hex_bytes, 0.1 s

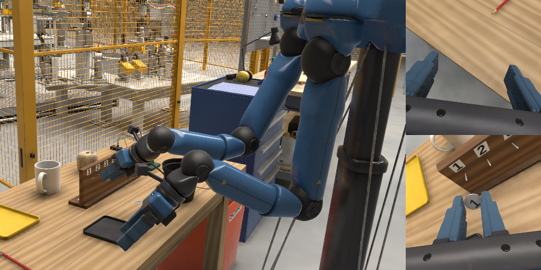R -243 517 1236, -69 66 30, 59 28 75, 24. L -133 512 883, -66 71 -24, -10 24 97, 94. Base. Camera 635, 2 29 96, 100 -8 0

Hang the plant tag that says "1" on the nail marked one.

80A7F883C81C85C810CB1800800800800800800000800800800
